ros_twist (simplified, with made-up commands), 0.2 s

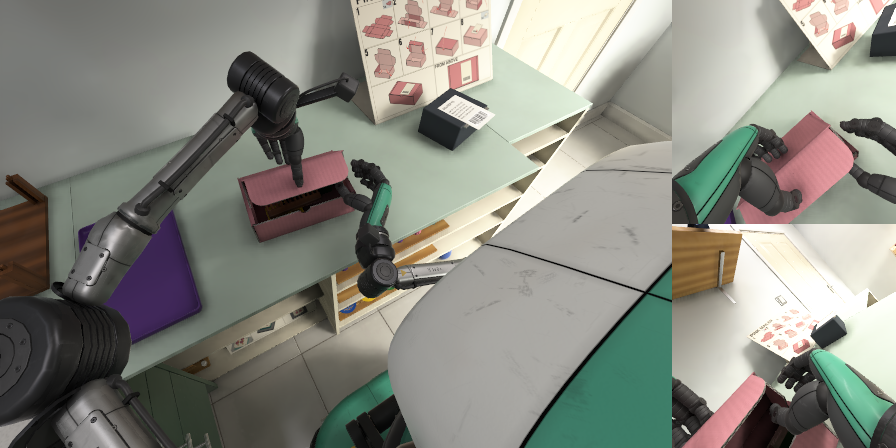R 510 -94 999, 99 15 -4, 15 -97 18, 30, tips 15 24 124, 22 70 126, 4 69 125, -12 70 122, -27 72 109. L 535 3 1048, -16 2 -99, -95 29 15, 55, tips 15 -12 124, 21 -82 125, 4 -82 125, -13 -82 122, -27 -85 109. Base. Camera 144 133 1464, 49 -26 -83, -50 -86 -3

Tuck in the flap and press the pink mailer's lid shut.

right_twist: {linear: {x: -0.095, y: 0.005, z: -0.005}, angular: {x: -0.05, y: 0.02, z: 0.10}}
right_gripper: {position: 0.030}
right_thumb: {thumb_x: 0.000, thumb_y: 0.000, thumb_z: 0.000}
right_index: {index_x: 0.000, index_y: 0.000, index_z: 0.000}
right_middle: {middle_x: 0.000, middle_y: 0.000, middle_z: 0.000}
right_ring: {ring_x: 0.000, ring_y: 0.000, ring_z: 0.000}
right_little: {little_x: 0.000, little_y: 0.000, little_z: 0.000}
left_twist: {linear: {x: -0.002, y: 0.000, z: -0.002}, angular: {x: 0.00, y: -0.04, z: 0.00}}
left_gripper: {position: 0.052}
left_thumb: {thumb_x: -0.001, thumb_y: -0.016, thumb_z: 0.000}
left_index: {index_x: 0.000, index_y: 0.009, index_z: 0.005}
left_middle: {middle_x: 0.000, middle_y: 0.000, middle_z: 0.000}
left_ring: {ring_x: 0.000, ring_y: 0.014, ring_z: 0.000}
left_little: {little_x: -0.004, little_y: 0.015, little_z: 0.000}
cmd_vel: {linear: {x: 0.000, y: 0.000}, angular: {z: 0.00}}
